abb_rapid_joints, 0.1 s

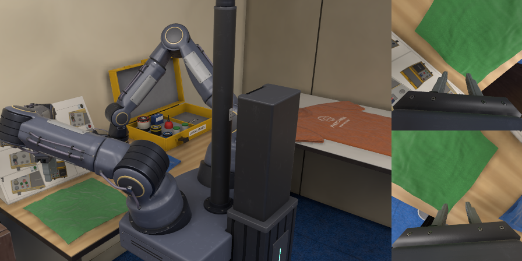R joints -12 51 20 107 -53 43 34, 408 -8 93, 4 3 -100, 61 -79 0, 42. L joints 18 70 49 68 -70 76 -103, 598 138 91, 0 0 -100, -60 80 0, 44. Torso joints 528. Base. Camera -585 792 778, 58 -72 -38, -77 -63 0
T_ROB_R: MoveAbsJ [-12.0,51.4,19.8,107.4,-52.8,43.1,33.6], vmax, fine, tool0;
T_ROB_R: g_MoveTo 42.0;
T_ROB_L: MoveAbsJ [17.8,70.4,49.3,68.0,-70.0,75.6,-103.0], vmax, fine, tool0;
T_ROB_L: g_MoveTo 43.9;
Set_torso [528.3];
Set_base [0.0,0.0,0.0];

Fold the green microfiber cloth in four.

T_ROB_R: MoveAbsJ [-18.5,53.9,18.2,106.4,-50.0,43.5,45.8], vmax, fine, tool0;
T_ROB_R: g_MoveTo 43.5;
T_ROB_L: MoveAbsJ [18.2,71.2,50.0,67.7,-71.0,75.9,-111.5], vmax, fine, tool0;
Set_base [0.0,-0.2,0.0];
